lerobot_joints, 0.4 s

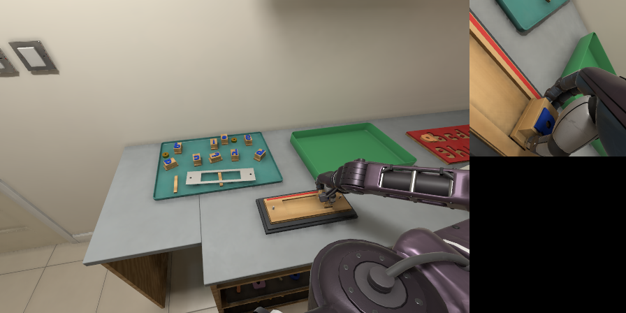R joints 75 118 -108 123 38 -46 54, 232 -509 64, -20 -17 -97, 89 -45 -10, 37, tips 12 13 104, 20 63 105, 5 63 105, -8 36 47, -18 35 43. Torso joints 653. Base. Head -37 43. Camera 115 -54 580, 58 -44 -68, -60 -80 0
{"j1.pos": 75.0, "j2.pos": 117.7, "j3.pos": -108.5, "j4.pos": 123.5, "j5.pos": 38.3, "j6.pos": -46.2, "j7.pos": 54.1, "grip.pos": 46, "thumb_x.pos": 12.0, "thumb_y.pos": 13.2, "thumb_z.pos": 104.4, "index_x.pos": 19.8, "index_y.pos": 62.7, "index_z.pos": 105.1, "middle_x.pos": 5.2, "middle_y.pos": 63.0, "middle_z.pos": 105.0, "ring_x.pos": -8.2, "ring_y.pos": 35.5, "ring_z.pos": 46.7, "little_x.pos": -18.5, "little_y.pos": 35.0, "little_z.pos": 42.6, "t1.pos": 653.2, "forward.pos": 0.0, "left.pos": 0.0, "turn_left.pos": 0.0, "pan.pos": -37.2, "tilt.pos": 43.0}

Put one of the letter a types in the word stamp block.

{"j1.pos": 76.9, "j2.pos": 117.9, "j3.pos": -112.0, "j4.pos": 122.9, "j5.pos": 33.2, "j6.pos": -44.3, "j7.pos": 57.4, "grip.pos": 27, "thumb_x.pos": 12.8, "thumb_y.pos": 30.2, "thumb_z.pos": 101.4, "index_x.pos": 19.0, "index_y.pos": 53.6, "index_z.pos": 103.3, "middle_x.pos": 4.6, "middle_y.pos": 54.7, "middle_z.pos": 102.9, "ring_x.pos": -8.3, "ring_y.pos": 34.8, "ring_z.pos": 47.3, "little_x.pos": -18.2, "little_y.pos": 35.0, "little_z.pos": 42.5, "t1.pos": 653.2, "forward.pos": -0.1, "left.pos": 0.2, "turn_left.pos": 0.0, "pan.pos": -37.2, "tilt.pos": 43.0}
